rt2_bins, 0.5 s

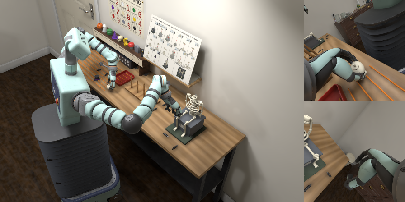R 490 -401 266, 0 0 -100, 42 -91 0, 28, tips 13 11 91, 13 66 92, 5 37 62. L 317 228 34, -34 -1 -94, -2 100 0, 38, tips 13 -12 105, 19 -62 105, 4 -63 105. Base. Camera -89 -1371 1409, 31 66 -68, 91 -41 1

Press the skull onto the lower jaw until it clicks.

0 128 128 128 128 128 128 166 128 128 128 128 128 128 128 128 128 146 115 156 128 128 151 181 128 128 128 128 128 128 128 128 128 128 128 128
